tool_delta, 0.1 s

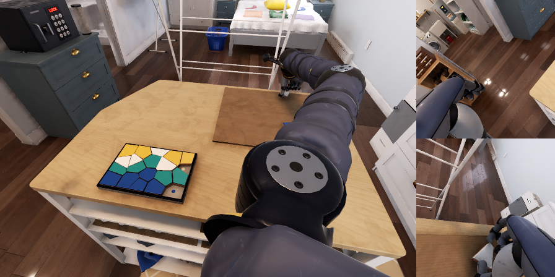R 351 476 780, 0 100 0, 68 0 73, 21, tips 17 21 107, 17 70 108, 6 44 66, -10 40 60, -21 40 54. L -486 264 195, -1 100 0, 88 0 -48, 96, tips 15 12 123, 21 -106 124, 4 -106 125, -13 -107 122, -28 -104 102. Base. Head -61 44. Camera 496, 0 70 72, 100 0 0

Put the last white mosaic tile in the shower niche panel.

R500491485500500496485t500508498i501491497m500500498r500501498l500500499 L500500500 B500500500 E500500
